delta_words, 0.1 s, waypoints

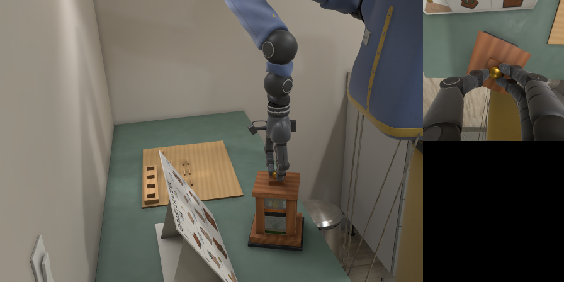R 155 630 1148, 0 100 -1, -10 1 100, 15, tips 0 -20 177, 15 20 178, -15 16 177. Base. Camera 850, -2 41 91, 100 6 0

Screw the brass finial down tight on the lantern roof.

R left 1 cw 29 tipright 1 close 14t500522490i500482493m500486494 B500500500
